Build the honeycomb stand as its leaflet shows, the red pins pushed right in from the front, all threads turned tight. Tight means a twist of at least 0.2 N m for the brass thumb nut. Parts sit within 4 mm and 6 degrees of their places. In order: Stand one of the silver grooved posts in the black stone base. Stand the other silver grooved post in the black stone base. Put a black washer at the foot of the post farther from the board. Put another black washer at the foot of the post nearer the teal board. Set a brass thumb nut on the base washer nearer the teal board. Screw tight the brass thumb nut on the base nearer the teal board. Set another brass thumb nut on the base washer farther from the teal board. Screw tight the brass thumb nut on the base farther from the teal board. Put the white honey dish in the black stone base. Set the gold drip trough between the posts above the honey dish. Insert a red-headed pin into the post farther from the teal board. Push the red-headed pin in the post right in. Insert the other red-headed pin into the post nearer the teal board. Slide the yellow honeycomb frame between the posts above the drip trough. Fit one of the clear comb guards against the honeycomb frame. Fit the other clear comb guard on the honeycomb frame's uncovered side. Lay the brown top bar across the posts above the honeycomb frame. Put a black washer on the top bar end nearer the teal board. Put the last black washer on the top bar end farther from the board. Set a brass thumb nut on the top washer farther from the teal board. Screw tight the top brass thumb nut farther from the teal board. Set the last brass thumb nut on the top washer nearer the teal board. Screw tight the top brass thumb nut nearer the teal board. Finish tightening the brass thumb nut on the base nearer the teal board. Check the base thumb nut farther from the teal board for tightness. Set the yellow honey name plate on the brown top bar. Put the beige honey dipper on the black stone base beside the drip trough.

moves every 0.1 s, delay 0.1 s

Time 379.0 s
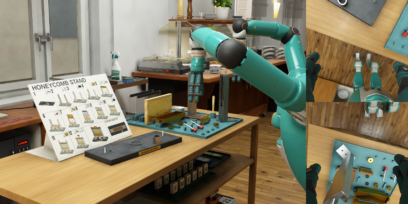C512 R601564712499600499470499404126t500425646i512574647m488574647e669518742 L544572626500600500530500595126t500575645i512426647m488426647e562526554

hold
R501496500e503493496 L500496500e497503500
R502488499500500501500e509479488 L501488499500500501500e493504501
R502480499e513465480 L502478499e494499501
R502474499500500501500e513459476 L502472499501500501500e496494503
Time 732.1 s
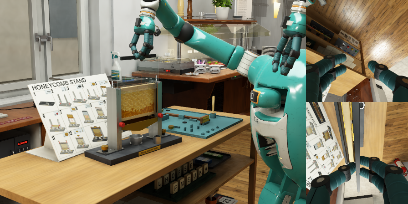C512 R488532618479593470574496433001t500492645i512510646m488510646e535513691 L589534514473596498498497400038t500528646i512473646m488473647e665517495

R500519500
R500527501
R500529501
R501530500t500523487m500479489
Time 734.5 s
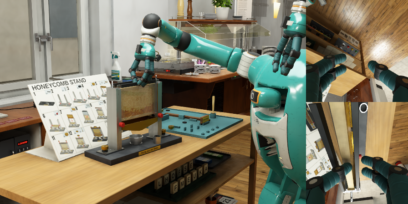C512 R488556618479593470574496433016t500482645i512516646m488515646e533522699 L589534514473596498498497400038t500528646i512473646m488473647e665517495

R499490500t500490501i500506500m500506500
R499478502501498500500t500486501i500509500m500509500
R503470510502493501500t500490500
R508471521504488502500t500499500
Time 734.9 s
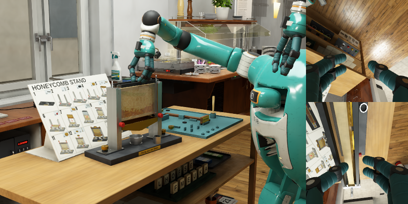C512 R488550618479593471576497435033t500471646i512521646m488521646e534519698 L588534514473596498498497400038t500528646i512473646m488473647e665517495

R512481535506485502500t500504499
R515493546506485502500t500505500
R516500550506485501500
R517500551506485501500
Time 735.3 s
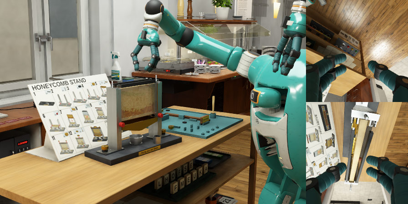C512 R493543632481595473587503451034t500473645i512524647m488524646e538518707 L589534514473596498498497400038t500528646i512473646m488473647e665517495

R517500550506485501500
R518500549506484501500
R517501549506484501500
R517503549505485501500
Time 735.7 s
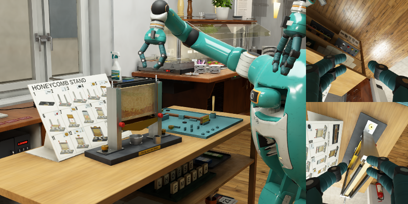C512 R500544655484596478596509473033t500474646i512524647m488524646e547519723 L589534514473596498498497400038t500528646i512473646m488473647e665517495

R517509548505484500500
R516517547506484500500
R515523544506484500500
R514527542505484500500
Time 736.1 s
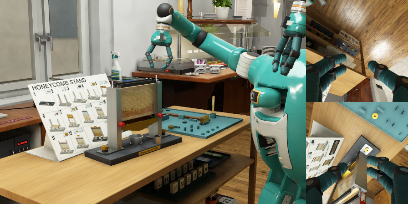C512 R508549679488598483599513501033t500474646i512525647m488524646e564522740 L589534514473596498498497400038t500528646i512473646m488473647e665517495

R514529542504484499500
R514529542504484499500e535503518
R514529541504484499500e533504515
R514529541503483499500e532503512
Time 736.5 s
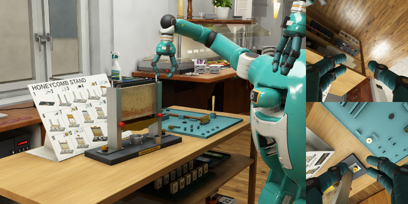C512 R515562697492599487596512525033t500474646i512525647m488524646e579523748 L589534514473596498498497400038t500528646i512473646m488473647e665517495

R515529542503483499500e531502510
R515529542504484499500
R514529541504484499500
R514529541504484499500
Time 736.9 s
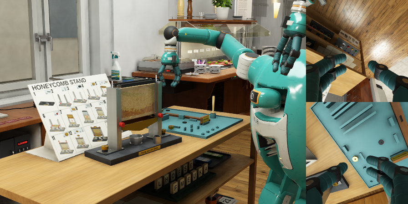C512 R521575716495599490587509549033t500474646i512525647m488524646e593523752 L589533514473596498498497400038t500528646i512473646m488473647e665517495

R514528541504484499500
R515529541504484499500
R515529541504483499500e517504503
R514529541503484499500e515505503
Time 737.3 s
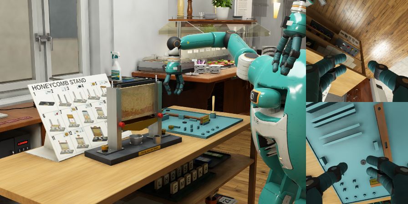C512 R527588734498600495573504569033t500474646i512525647m488524646e601524753 L589534514473596498498497400038t500528646i512473646m488473647e665517495

R513528538503485499500e511503501
R512528533503487499500e508502500
R507525520502492500500e503502501
R503520508501497500500e498501501
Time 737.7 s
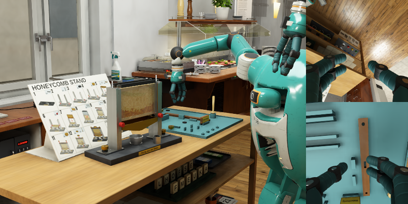C512 R533601750500600499557500582033t500474646i512525647m488524646e605525754 L589534514473596498498497400038t500528646i512473646m488473647e665517495

R500512501e497501500
hold
hold
hold
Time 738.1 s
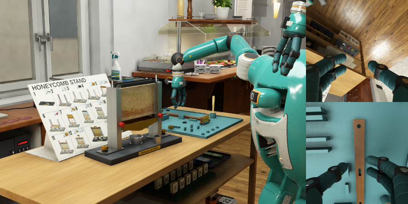C512 R533605751500600500556500583033t500474646i512525647m488524646e604525754 L588534514473596498498497400038t500528646i512473646m488473647e665518495

R503508500
R506517500500501500500
R506521500
R505523501501501501500
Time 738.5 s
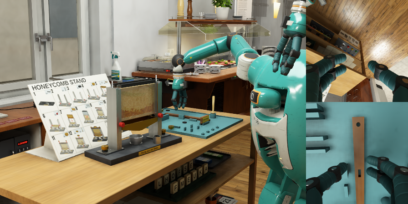C512 R534610751500600500557500582033t500474646i512525647m488524646e604525754 L589534514473596498498497400038t500528646i512473646m488473647e665517495

R503521501
R501516500500501500500
R499508500
hold
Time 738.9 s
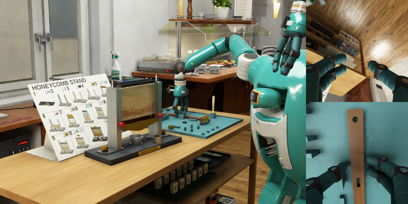C512 R535618751500600501558500582033t500474646i512525647m488524646e602525753 L589534514473596498498497400038t500528646i512473646m488473647e665517495

R500501500
Rt500499500
Rt500504500i500496500m500496500
Rt500505500i500489500m500490500
Ri500490500
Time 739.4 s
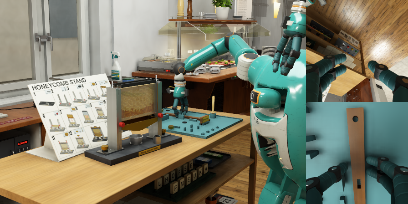C512 R535618751499600500558500582030t500476646i512523647m488523646e601525753 L589534514473596498498497400038t500528646i512473646m488473647e665517495

Rt500505500i500495500m500495500
Rt500506500i500497500m500496500
Rt500507498i500496499m500496499
Rt500513495i500491497m500491497
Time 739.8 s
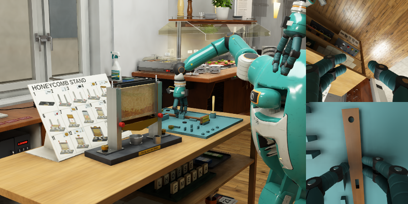C512 R535618751499600500558500582022t500478646i512517647m488517647e601525753 L589534514473596498498497400038t500528646i512473646m488473647e665517495

Rt500518492i500486494m500487494
hold
Rt500518493i500486495m500486495
hold
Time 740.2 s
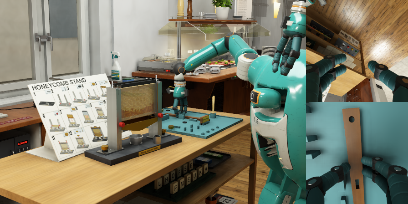C512 R535618751499600500558500582019t500480645i512515646m488516646e601525753 L589534514473596498498497400038t500528646i512473646m488473647e665517495

hold
hold
hold
hold
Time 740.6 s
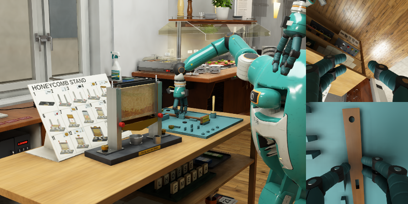C512 R535618751499600500558500582018t500480645i512515647m488516646e601525753 L589534514473596498498497400038t500528646i512473646m488473647e665517495

hold
R500488500e507502501
R499474500e512501501
R498461498500501500500e513498500
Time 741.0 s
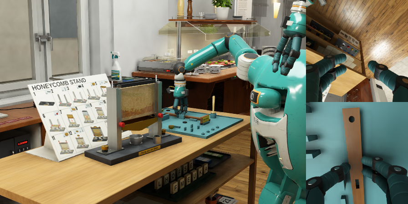C512 R535614751499600500558500582018t500480645i512515647m488516647e604526754 L588534514473596498498497400038t500528646i512473646m488473647e665517495

R496454495500504500500e509495499
R487458482500514500500e495495498
R478467469500524500500e480495498
R471476460500530500500e469496497
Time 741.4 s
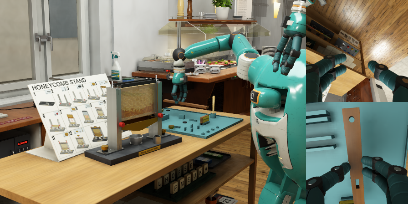C512 R533598747499600500566500575018t500480645i512515647m488516647e606524753 L589533514473596498498497400038t500528646i512473646m488473647e665517495

R469480457500533500500e463498496
R469483456500534500500
R469482456500535500500
R469483456500535500500
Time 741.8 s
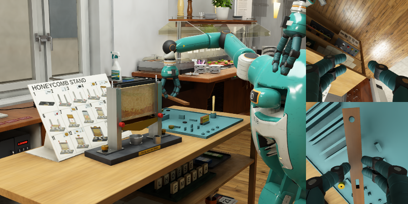C512 R518587726500600500595500530018t500480645i512515647m488516647e586523750 L589534514473596498498497400038t500528646i512473646m488473647e665517495

R469483456500535501500
R469483456500535500500
R469483456500534500500
R470483456500533501500
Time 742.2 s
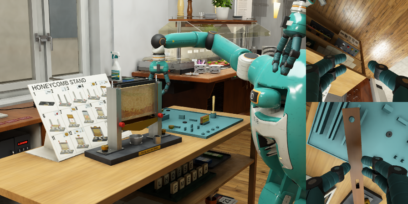C512 R505579707501600500598499478018t500480645i512515647m488516647e566524742 L589534514473596498498497400038t500528646i512473646m488473647e665517495

R471482456500532501500
R474480455500528500500
R478479453500522500500e464496466
R484478451500514501500
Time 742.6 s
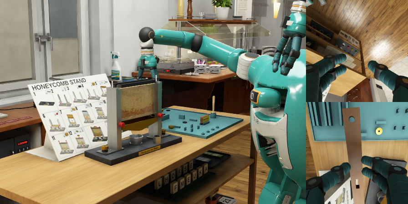C512 R494572690502600499581498442018t500480645i512515647m488516647e553526733 L589534514473596498498497400038t500528646i512473646m488473647e665517495

R489477450500507501500
R492476450
R493476450
R493476450
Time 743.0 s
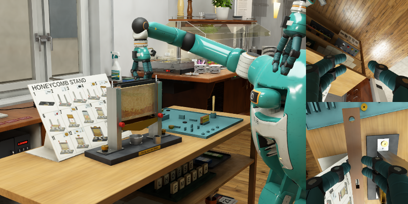C512 R488560665501600499573498431018t500480645i512515647m488516647e538522712 L589533514473596498498497400038t500528646i512473646m488473647e665517495

R493476450
R494477451e489485453
R495478455e495481454
R496483465e497486462
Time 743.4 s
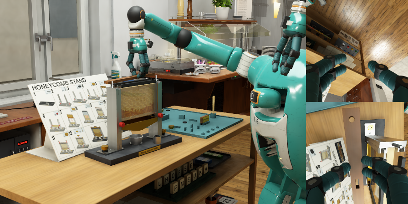C512 R485550643502600499573498431018t500480645i512515647m488516647e533516691 L589534514473596498498497400038t500528646i512473646m488473647e665517495

R497489476e500489473
R498496489
R499496497500500501500
hold
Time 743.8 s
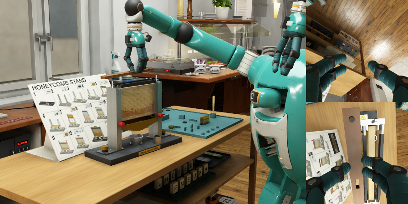C512 R484546634502600499573498431018t500480645i512515647m488516647e533513683 L589534514473596498498497400038t500528646i512473646m488473647e665517495

hold
R507501492499501501500
R514502485
R516502485499501501500
